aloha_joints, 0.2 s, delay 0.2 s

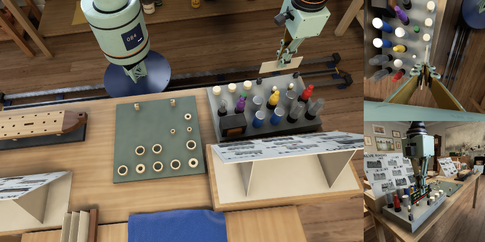R joints -12 42 84 -1 55 138, 880 184 177, -1 -1 -100, -82 57 0, 3. Torso joints 11. Base. Camera 1109 -458 880, -39 27 -88, 68 73 -8
[-0.218, 0.728, 1.471, -0.015, 0.954, 2.402, 0.01, 0.011, 0.000, 0.000, 0.000]

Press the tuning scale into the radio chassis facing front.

[-0.228, 0.758, 1.483, -0.003, 0.900, 2.404, 0.00, 0.011, 0.000, 0.000, 0.000]
